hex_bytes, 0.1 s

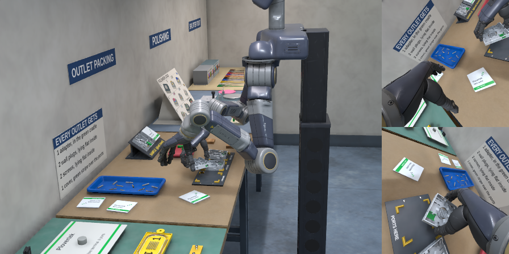R -7 687 1849, -1 100 1, -88 0 -48, 81, tips 15 -1 125, 24 95 126, 6 95 126, -10 43 56, -22 42 51. L -64 592 1568, 0 100 0, 75 0 -66, 96, tips 15 12 123, 21 -106 124, 4 -106 125, -13 -107 122, -28 -104 102. Base. Camera 756, -1 28 96, 100 4 0

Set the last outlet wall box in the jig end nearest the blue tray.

88D7CC8008008095BE50C800800800800800800800800800800800800800800800800800800800800800000800800800800800800800800800800800800800800800800800800
